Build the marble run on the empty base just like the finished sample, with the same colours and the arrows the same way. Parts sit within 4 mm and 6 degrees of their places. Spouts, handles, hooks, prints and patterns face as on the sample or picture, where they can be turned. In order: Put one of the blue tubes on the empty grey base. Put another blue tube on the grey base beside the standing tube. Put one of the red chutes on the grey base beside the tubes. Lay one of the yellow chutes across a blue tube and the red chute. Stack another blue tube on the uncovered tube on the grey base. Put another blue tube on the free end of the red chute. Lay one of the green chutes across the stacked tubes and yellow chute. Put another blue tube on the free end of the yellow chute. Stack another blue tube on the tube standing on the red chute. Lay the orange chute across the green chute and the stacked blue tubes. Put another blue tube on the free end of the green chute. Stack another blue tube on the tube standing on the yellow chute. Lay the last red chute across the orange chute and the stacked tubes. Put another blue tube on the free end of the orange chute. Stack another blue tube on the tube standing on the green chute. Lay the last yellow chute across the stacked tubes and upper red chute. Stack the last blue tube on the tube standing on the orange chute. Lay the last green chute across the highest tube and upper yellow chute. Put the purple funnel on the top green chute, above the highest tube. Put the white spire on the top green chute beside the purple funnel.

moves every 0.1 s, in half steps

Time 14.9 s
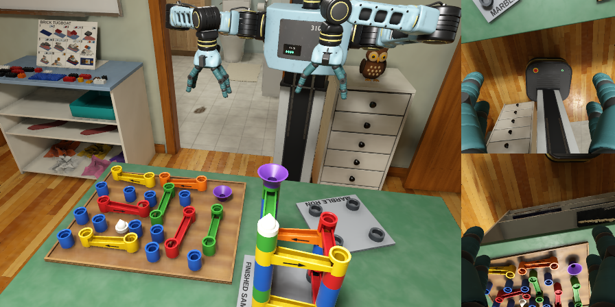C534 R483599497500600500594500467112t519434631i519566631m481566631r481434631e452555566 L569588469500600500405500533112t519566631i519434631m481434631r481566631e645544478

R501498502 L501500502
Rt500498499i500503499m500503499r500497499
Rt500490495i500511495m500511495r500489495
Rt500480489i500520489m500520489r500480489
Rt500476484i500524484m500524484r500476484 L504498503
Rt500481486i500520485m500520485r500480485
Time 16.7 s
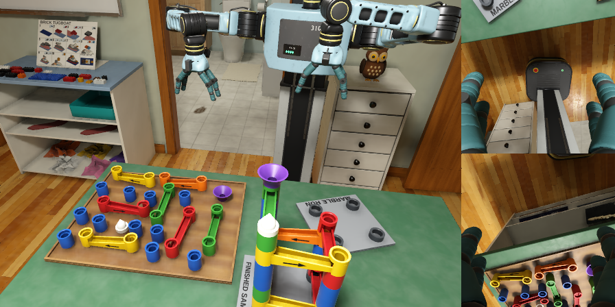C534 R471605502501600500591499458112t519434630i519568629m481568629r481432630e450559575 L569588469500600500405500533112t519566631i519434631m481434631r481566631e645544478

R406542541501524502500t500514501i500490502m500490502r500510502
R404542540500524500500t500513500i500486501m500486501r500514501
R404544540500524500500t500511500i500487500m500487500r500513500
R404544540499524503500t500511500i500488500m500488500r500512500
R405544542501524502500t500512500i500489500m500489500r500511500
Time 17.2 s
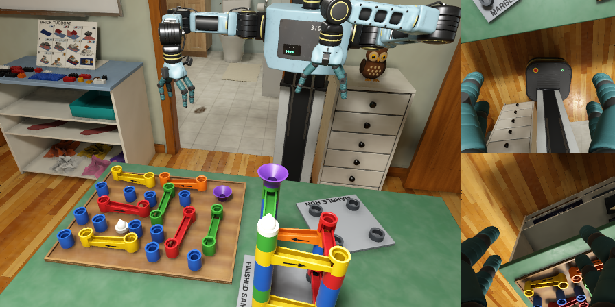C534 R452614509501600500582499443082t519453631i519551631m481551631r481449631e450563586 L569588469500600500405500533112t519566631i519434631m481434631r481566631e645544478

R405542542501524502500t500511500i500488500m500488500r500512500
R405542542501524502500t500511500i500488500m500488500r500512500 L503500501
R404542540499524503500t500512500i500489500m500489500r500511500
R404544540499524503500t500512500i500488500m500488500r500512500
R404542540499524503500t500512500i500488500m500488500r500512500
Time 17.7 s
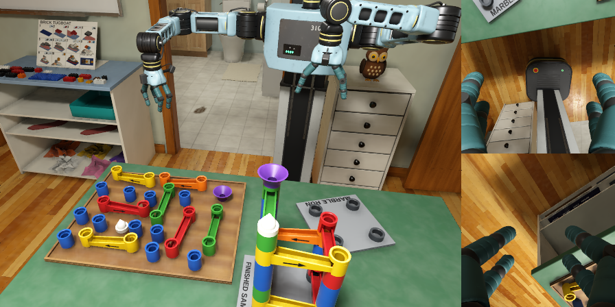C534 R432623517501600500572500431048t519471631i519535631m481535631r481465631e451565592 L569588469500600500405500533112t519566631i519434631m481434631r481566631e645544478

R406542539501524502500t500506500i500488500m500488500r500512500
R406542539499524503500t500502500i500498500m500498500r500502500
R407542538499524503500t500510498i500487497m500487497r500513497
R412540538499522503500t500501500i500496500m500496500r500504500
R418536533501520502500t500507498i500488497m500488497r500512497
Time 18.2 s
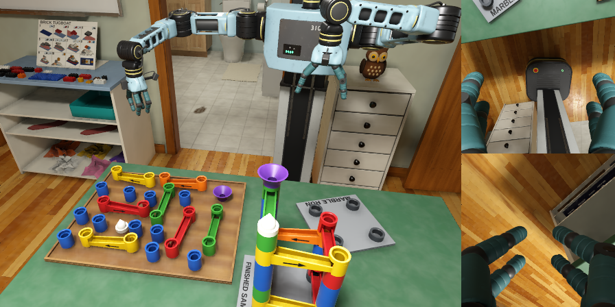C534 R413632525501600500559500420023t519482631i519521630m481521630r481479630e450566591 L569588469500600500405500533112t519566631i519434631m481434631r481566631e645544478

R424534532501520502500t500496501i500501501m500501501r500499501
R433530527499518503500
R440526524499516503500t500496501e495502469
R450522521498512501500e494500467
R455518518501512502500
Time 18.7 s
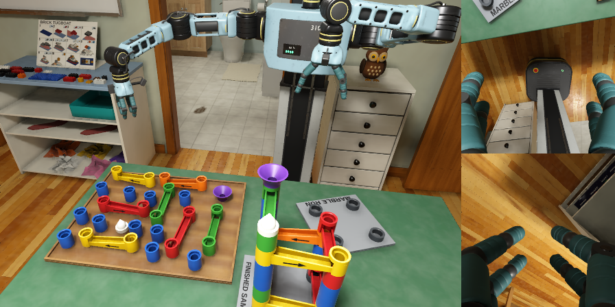C534 R399638531501600500549500413027t519478631i519522631m481522631r481478631e450567585 L569588469500600500405500533112t519566631i519434631m481434631r481566631e645544478

R463514516501510502500
R471510513499508503500
R478508509
R486506507498504501500
hold
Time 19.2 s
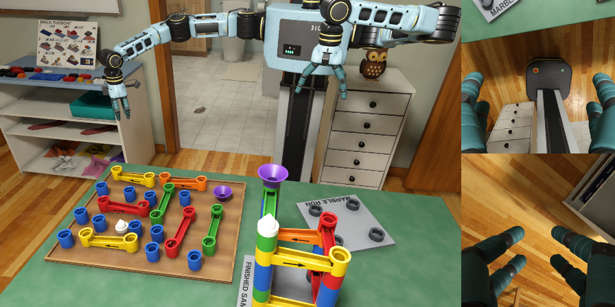C534 R392641533500600500545500411027t519478631i519522631m481522631r481478631e450568581 L569588469500600500405500533112t519566631i519434631m481434631r481566631e645544478

R499500503
R501498502501500502500
hold
hold
hold
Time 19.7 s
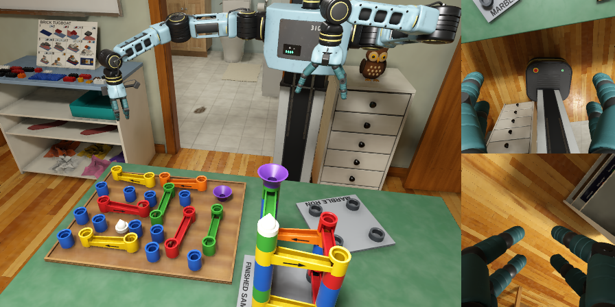C534 R392641533500600500544500410028t519478631i519522631m481522631r481478631e450568581 L569588469500600500405500533112t519566631i519434631m481434631r481566631e645544478

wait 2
R505496502
hold
R505496502
R505496502
hold
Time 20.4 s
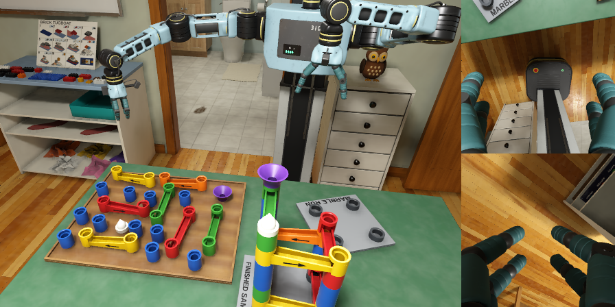C534 R392641533500600500544500410028t519478631i519522631m481522631r481478631e450568581 L569588469500600500405500533112t519566631i519434631m481434631r481566631e645544478

hold
hold
B501500502
B502498509
B505497520
B508495531
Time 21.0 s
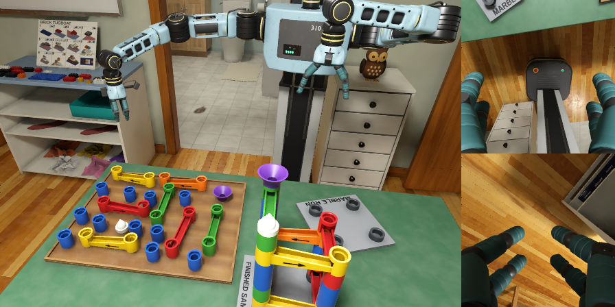C534 R393641528500600500547500412028t519478631i519522631m481522631r481478631e449567577 L571588469500600500405500530112t519566631i519434631m481434631r481566631e647544479

L502500499 B510493541
B512492551
B515491559
B517490566
B518489571
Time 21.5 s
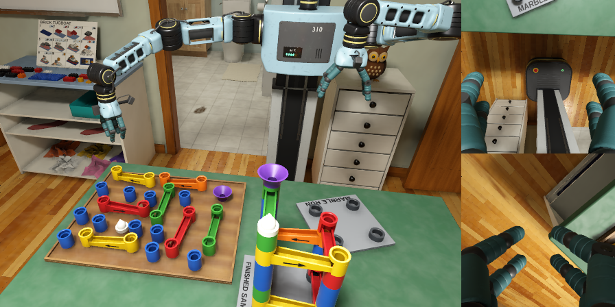C534 R399641487500600500563500422028t519478631i519522631m481522631r481478631e445567546 L586588463500600500401500511112t519566631i519434631m481434631r481566631e658544488

B519488576
B520488580
B521488582
B521488582
R504496503500500500500 B521488581
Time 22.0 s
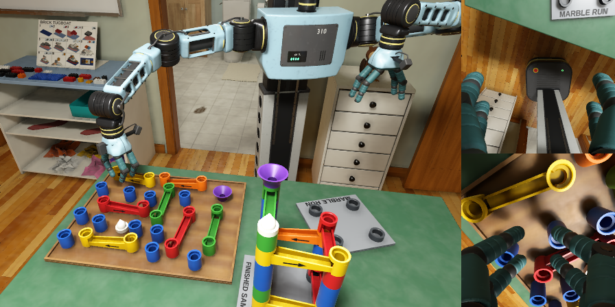C534 R425641430500600500583500444028t519478631i519522631m481522631r481478631e451567500 L610588461500600500402500482112t519566631i519434631m481434631r481566631e672544506

B520488579
B519489575
B517489570
B515490563
B513491555
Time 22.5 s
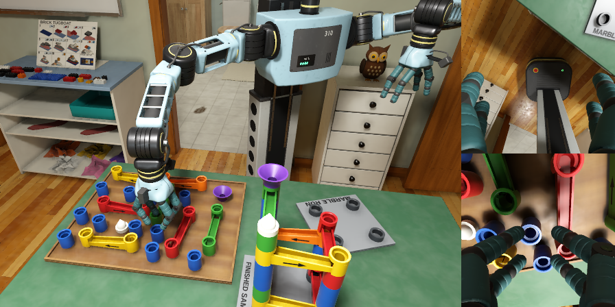C534 R461641386500600500595500468028t519478631i519522631m481522631r481478631e468567461 L632588466500600500410500456112t519566631i519434631m481434631r481566631e679544526

B512493546
B510494537
B507496526
B503498516
hold
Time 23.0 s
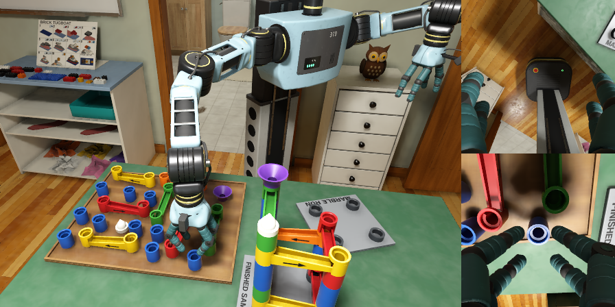C534 R482641370500600500598500480028t519478631i519522631m481522631r481478631e479567445 L641588469500600500416500446112t519566631i519434631m481434631r481566631e681544535

hold
hold
hold
hold
hold
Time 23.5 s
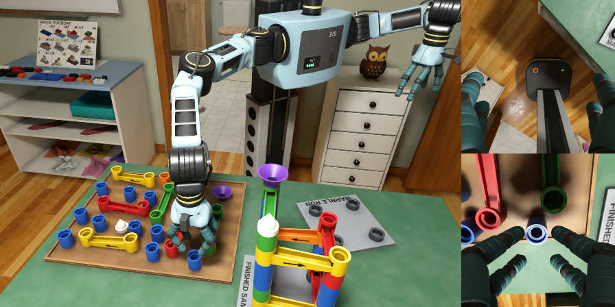C534 R482641370500600500598500480028t519478631i519522631m481522631r481478631e480567445 L641588470500600500416500446112t519566631i519434631m481434631r481566631e681544535

hold
hold
hold
hold
R499504503
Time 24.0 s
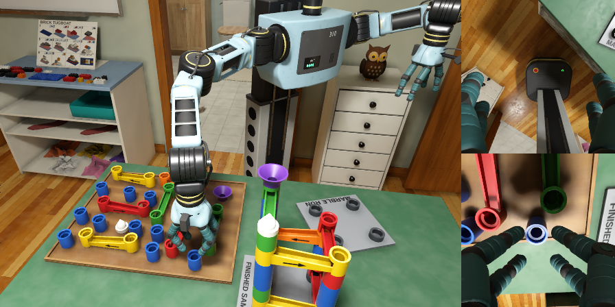C534 R482641370500600500598500480028t519478631i519522631m481522631r481478631e479567445 L641588470500600500416500446112t519566631i519434631m481434631r481566631e681544535

R498510501
R496524502
R498534501
R496542502
R499546503
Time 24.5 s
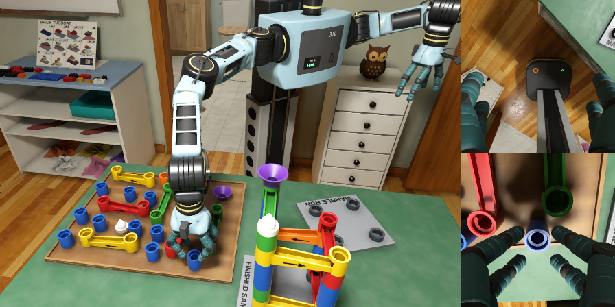C534 R481647370500600500598500480028t519478631i519522631m481522631r481478631e481569443 L641588470500600500416500446112t519566631i519434631m481434631r481566631e681544535

R499542503
R500538504t500506500i500494500m500494500r500506500
R502528504t500503499i500498499m500498499r500502499
R501520502t500506498i500491497m500491497r500509497
Rt500505500i500495500m500495500r500505500
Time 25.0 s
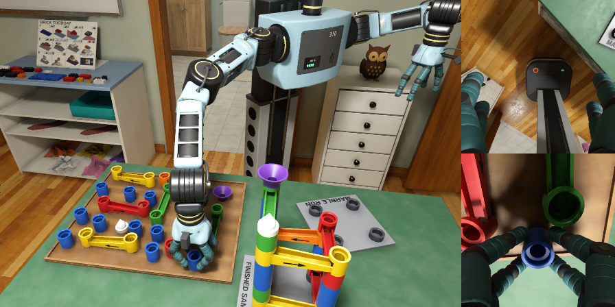C534 R481654369500600500598500480017t519483630i519517630m481517630r481483630e484572442 L641588470500600500416500446112t519566631i519434631m481434631r481566631e681544535

Rt500503501i500497501m500497501r500503501
Rt500503501i500498501m500498501r500502501
Rt500504501i500496501m500496501r500504501
Rt500501499i500498499m500498499r500502499
Rt500505498i500491497m500491497r500509497
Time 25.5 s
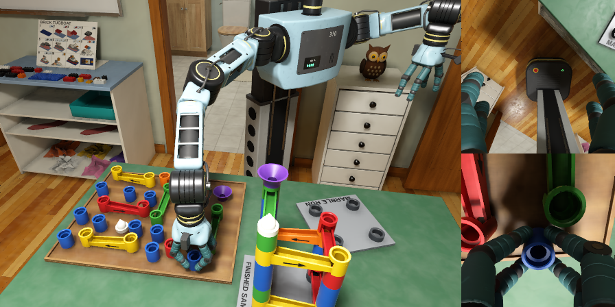C534 R481654369500600500598500480011t519487631i519514631m481514631r481486631e484572442 L641588470500600500416500446112t519566631i519434631m481434631r481566631e681544535

Rt500510495i500485493m500485493r500515493
Rt500512494i500482491m500482491r500518491
R502492504t500511495i500484492m500484492r500517492
R502482504
R503462505t500509496
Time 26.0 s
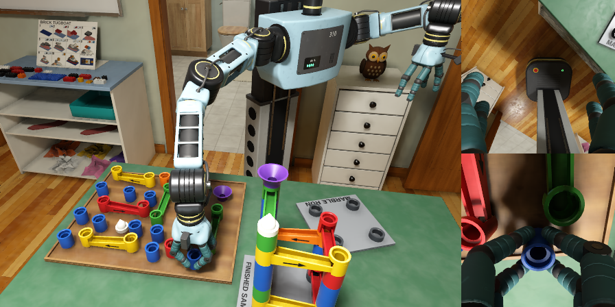C534 R481653369500600500598500480006t519489630i519511630m481511630r481489630e484572442 L641588470500600500416500446112t519566631i519434631m481434631r481566631e681544535

R504440507
R515420517500496500500
R533408533500492500500
R556418552500486500500
R579444572500480500500
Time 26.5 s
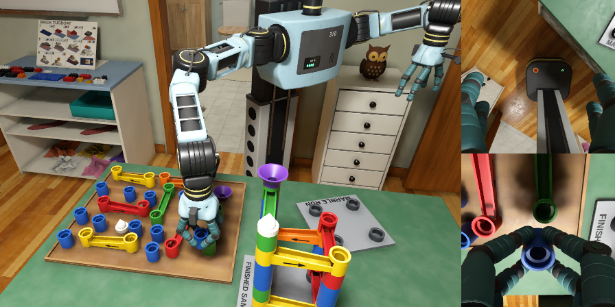C534 R487639375500600500599500484006t519490630i519511630m481511630r481489630e476567448 L641588470500600500416500446112t519566631i519434631m481434631r481566631e681544535

R598468582500476500500
R608486588502474499500
R614494587502474499500
R616498587502472499500
R619500583502472499500
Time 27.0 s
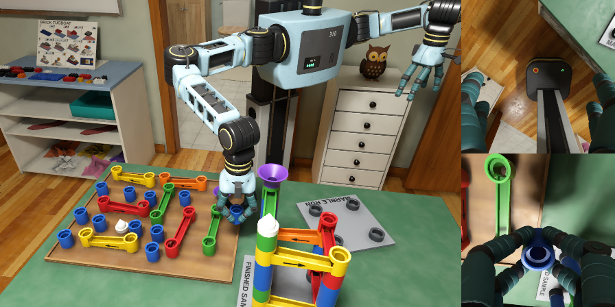C534 R508636391499600499600501502006t519490630i519511630m481511630r481489630e469566455 L641588470500600500416500446112t519566631i519434631m481434631r481566631e681544535

R621500579502472499500
R625500578504472498500
R628500574504472498500
R628500569502472499500
R630500566501472497500e549496450 Le498500496
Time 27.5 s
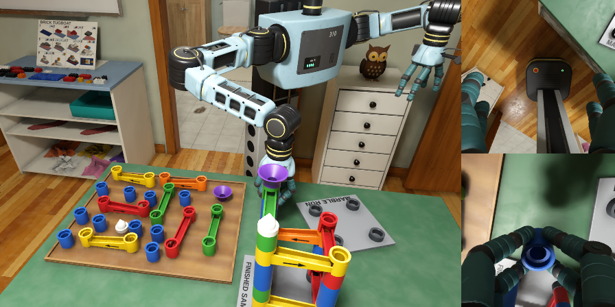C534 R533636405499600500598501521006t519490630i519511630m481511630r481489630e472566451 L641588470500600500416500446112t519566631i519434631m481434631r481566631e681544535

R633500562501472497500
R633498558502472499500
R633498553502472499500
R633498549502472499500
R633498544501472497500
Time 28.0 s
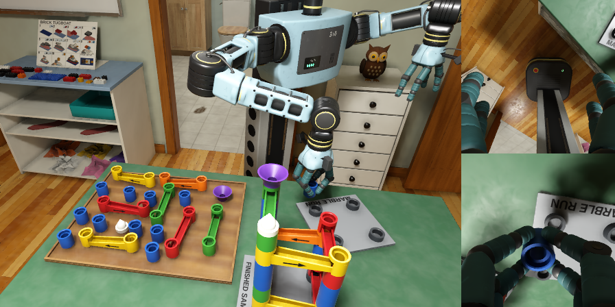C534 R560636415499600500592501540006t519490630i519511630m481511630r481489630e487566440 L641588470500600500416500446112t519566631i519434631m481434631r481566631e681544535

R631498541499474498500t499508497i501484493m501484493r501516492e606496448
R624502536499476498500
R615506531499478498500
R600512525500480500500
R584520520500484500500
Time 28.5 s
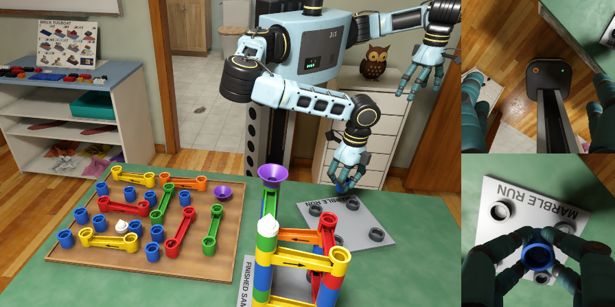C534 R583637421499600500584501554006t519489630i519511630m481511630r481488630e507566431 L642588470500600500416500446112t519566631i519434631m481434631r481566631e681544535

R569524516499486498500
R556524512501490497500
R543520509501492497500
R530514505
R518510504499496498500
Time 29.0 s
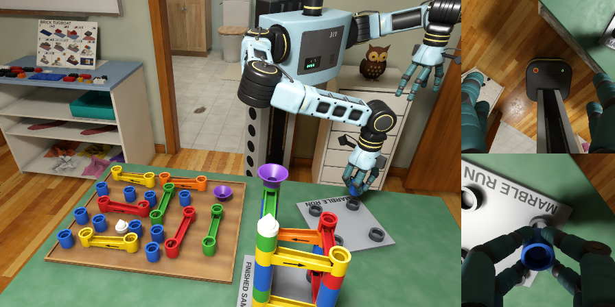C534 R593642423500600501581500559006t519489630i519511630m481511630r481488630e519568430 L642588470500600500416500446112t519566631i519434631m481434631r481566631e681544535

Ri501485493m501484493r501517492
Ri501485493m501484492r501517492
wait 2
Ri501485493m501484493r501517492
Ri501485493m501484493r501517492
R498500501i501485493m501484493r501517492
Ri501485493m501484492r501517492
Ri501485493m501484492r501517492
R498498501i501485493m501484492r501517492
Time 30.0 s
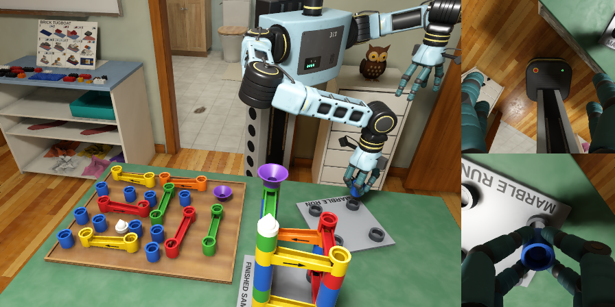C534 R594643423500600500580500560006t519489630i519511630m481511630r481489630e520569430 L642588470500600500416500446112t519566631i519434631m481434631r481566631e681544535

Rt499508497i501485493m501484492r501517492
Ri501485493m501484492r501517492
Ri501485493m501484492r501517492
R499502503i501485493m501484493r501517492
R499510503i501485493m501484493r501517492
R498520501i501485493m501484493r501517492
R498530501498500501500i502485493m502484492r501517492
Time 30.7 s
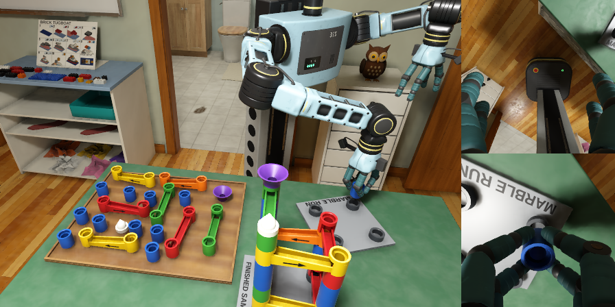C534 R594644423500600500580500560006t519489630i519511630m481511630r481489630e520569430 L641588470500600500416500446112t519566631i519434631m481434631r481566631e681544535

R496534502i502485493m502484492r502517492
R497532504i502485493m502484492r502517492
R499526503i502485493m502484492r502517492
R499522503500500500500i502485493m502484492r502517492
R498520501i502485493m502484492r502517492
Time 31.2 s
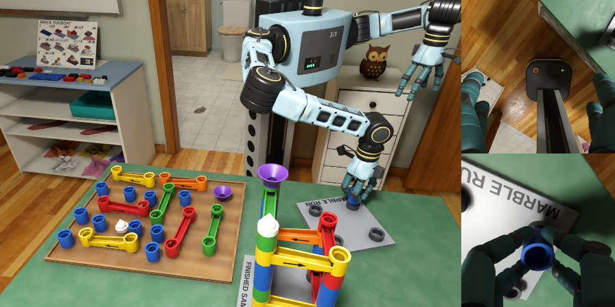C534 R594650423500600500580500560006t519489630i519511630m481511630r481489630e521572430 L641588470500600500416500446112t519566631i519434631m481434631r481566631e681544535

R498520501i502485493m502484492r502517492
R499520503i502485493m502484493r502517492
R499522503i502485493m502484493r502517492
R499520503i502485493m502484493r502517492
Ri502485493m502485493r502517492
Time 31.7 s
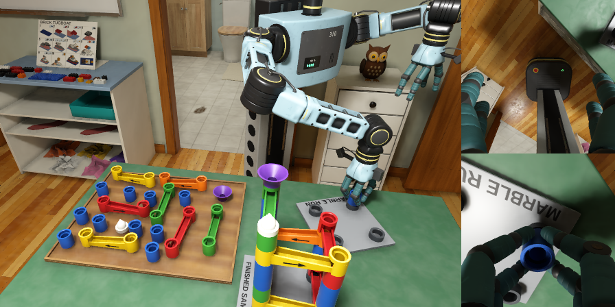C534 R594652423500600499580500560005t519489630i519511630m481511630r481489630e521573430 L641588471500600500416500446112t519566631i519434631m481434631r481566631e681544535

R498514501t500510496r500516493
R496508502
R496504502
hold
hold
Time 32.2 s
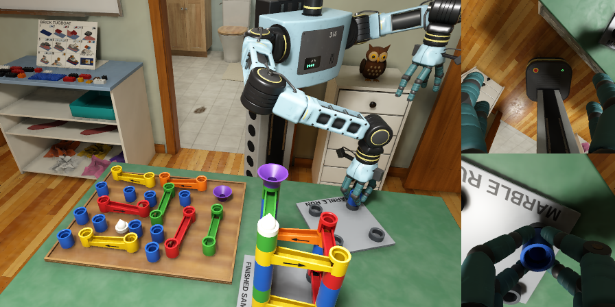C534 R594652423500600500580500560005t519489630i519511629m481511630r481489630e521573430 L642588470500600500416500446112t519566631i519434631m481434631r481566631e681544535

hold
R499502503t500505498i500492497m500492497r500508497
Rt500499500i500499500m500499500r500500499
R499500503t500498500i500502500m500502500r500498500
Rt500496500i500504500m500504500r500496500
Rt500489500i500511500m500511500r500489500
R496496502t499486501i500515501m500514501r500486501
R499484503t499490501i500511501r500490501
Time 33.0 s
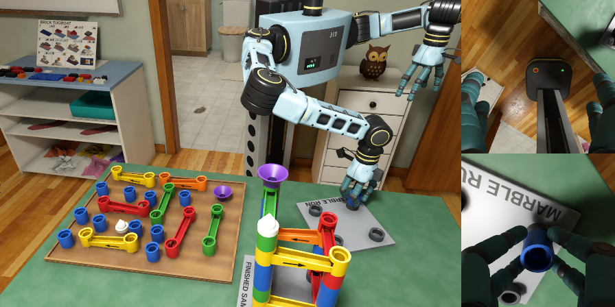C534 R594652423500600500580500560025t519479630i519520630m481520630r481479630e521573430 L642588470500600500416500446112t519566631i519434631m481434631r481566631e681544535

R499470503i500506501m500506501r500495501e499480498
R495448503
R483432502t500504500i500496500m500496500r500504500
R449436501t500507498i500489497m500489497r500511497
R411450503t500503500i500496500m500496500r500504500
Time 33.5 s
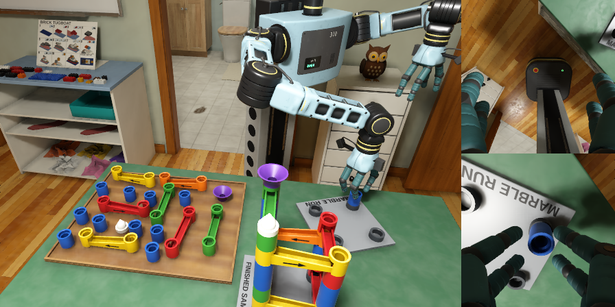C534 R591643423500600500580500560029t519478631i519522631m481522631r481477631e517568430 L642588470500600500416500446112t519566631i519434631m481434631r481566631e681544535

R378472504t500508498i500487496m500486496r500514496
R361488504t500498501i500502501m500502501r500499501
R352498506501502502500t500498501i500503501r500497501
R352502504m500507502
R352504506
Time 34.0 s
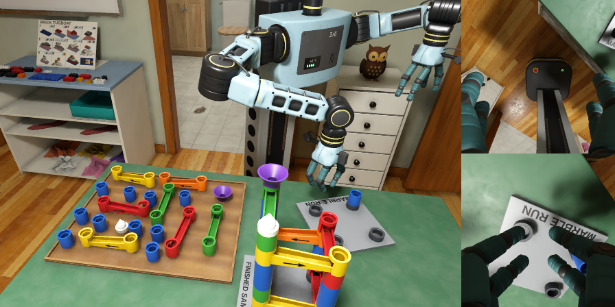C534 R565639423500600499581500559025t519478631i519520630m481520631r481480631e492566437 L641588470500600500416500446112t519566631i519434631m481434631r481566631e681544535

R351504507
R351504507
R350504505
R350504505501502502500
R350504505
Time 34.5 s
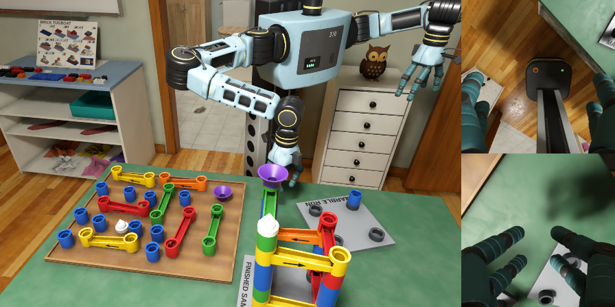C534 R536640424501600500581500559027t519478631i519521631m481522631r481479631e468567456 L641588470500600500416500446112t519566631i519434631m481434631r481566631e681544535

R351504507e430502621
R351504507
R351504507
R352504506
R354502505
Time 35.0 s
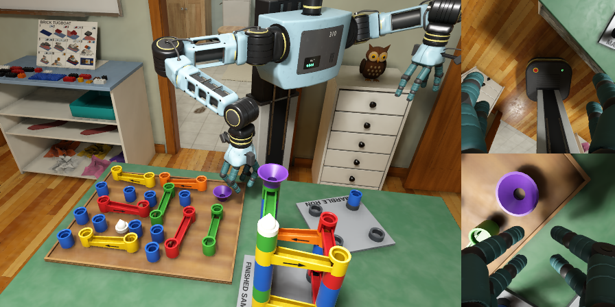C534 R506641424501600500581499558027t519478631i519521631m481522631r481479631e456567479 L641588470500600500416500446112t519566631i519434631m481434631r481566631e681544535

R359502505499502503500e483498585
R368502505e489500571
R379504506e493502557
R394508505
R411512505
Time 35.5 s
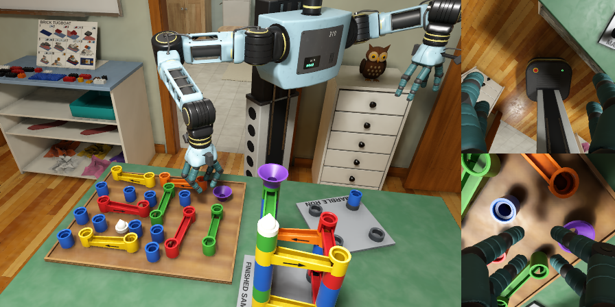C534 R480642425500600500582500558027t519478631i519521631m481522631r481479631e454566494 L641588470500600500416500446112t519566631i519434631m481434631r481566631e681544535

R428516503
R444518504
R459516503
R472514503
R486508503
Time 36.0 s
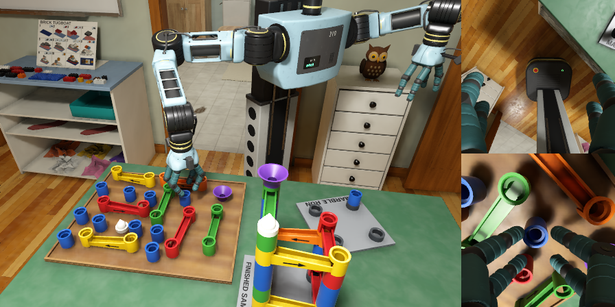C534 R469645425500600500582500558027t519478631i519521631m481522631r481479631e454566496 L641588470500600500416500446112t519566631i519434631m481434631r481566631e681544535

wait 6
R502498504
hold
hold
hold
R501504502
